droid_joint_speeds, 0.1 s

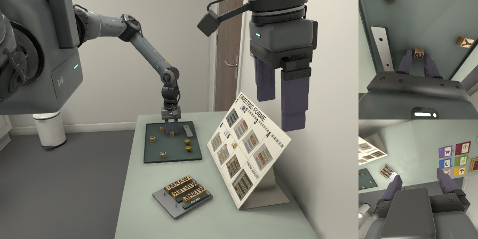R joints -26 141 33 97 -70 37 134, 512 -358 532, 15 -1 -99, -1 -100 1, 94. L joints 76 68 -124 89 -43 -5 -158, 364 487 31, 0 0 -100, -100 -2 0, 34. Torso joints 698. Base. Camera 348 -714 697, 4 89 -45, 100 -6 -2

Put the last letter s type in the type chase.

[0.00, 0.00, 0.00, 0.00, 0.00, 0.00, 0.00, 0.00, -0.02, -0.01, 0.00, -0.01, 0.02, 0.00, 0.00, 0.84, 0.000, 0.000, 0.000, 0.00]
